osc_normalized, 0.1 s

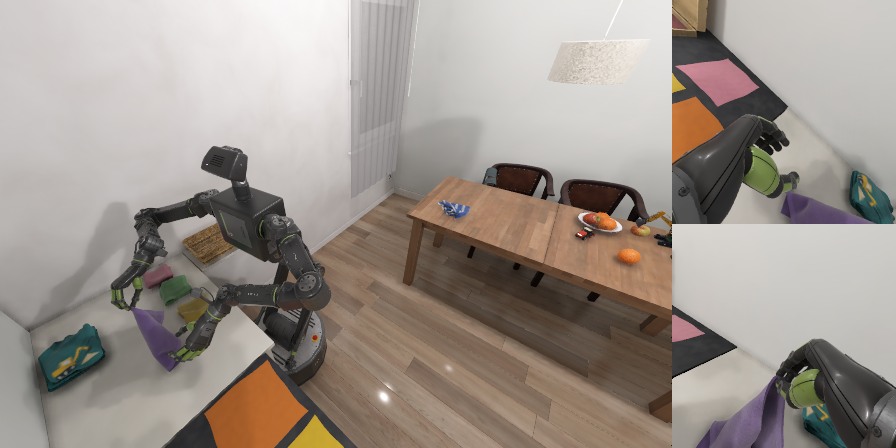R 508 -96 1048, 36 33 -87, 91 8 40, 0, tips 16 45 121, 21 60 125, 4 58 124, -12 55 122, -28 57 110. L 494 150 1015, 48 -74 -47, -73 -63 25, 41, tips 15 -19 124, 21 -75 125, 4 -75 125, -13 -75 122, -28 -77 109. Base. Camera 559 836 1774, -67 -47 -58, -55 83 -4

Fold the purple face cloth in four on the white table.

[0.017, -0.042, 0.050, 0.019, -0.006, -0.016, 1.00, 0.000, 0.000, 0.000, 0.000, 0.000, 0.000, 0.000, 0.000, 0.000, 0.000, 0.000, 0.000, 0.000, 0.000, 0.000, -0.001, -0.042, -0.029, -0.023, -0.046, -0.037, 0.14, 0.000, 0.000, 0.000, 0.000, 0.000, 0.000, 0.000, 0.000, 0.000, 0.000, 0.000, 0.000, 0.000, 0.000, 0.000, 0.000, 0.000, 0.000]
